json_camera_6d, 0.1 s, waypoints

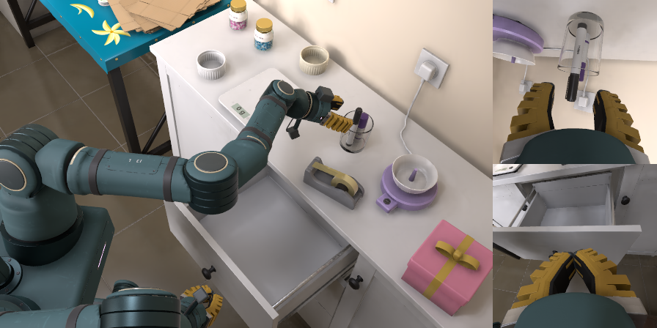R -79 294 1107, 49 -22 85, 79 52 -32, 0. L 241 -126 1282, 86 14 50, -22 -77 60, 52. Camera 1310, 1 -60 -80
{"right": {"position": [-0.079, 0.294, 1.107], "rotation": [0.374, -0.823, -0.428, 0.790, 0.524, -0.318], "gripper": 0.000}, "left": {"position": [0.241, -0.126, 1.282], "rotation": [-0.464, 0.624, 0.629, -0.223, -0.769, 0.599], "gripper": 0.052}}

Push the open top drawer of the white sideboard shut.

{"right": {"position": [-0.071, 0.317, 1.210], "rotation": [0.378, -0.830, -0.410, 0.788, 0.521, -0.328], "gripper": 0.001}, "left": {"position": [0.154, -0.158, 1.266], "rotation": [-0.624, 0.583, 0.520, -0.227, -0.772, 0.594], "gripper": 0.051}}
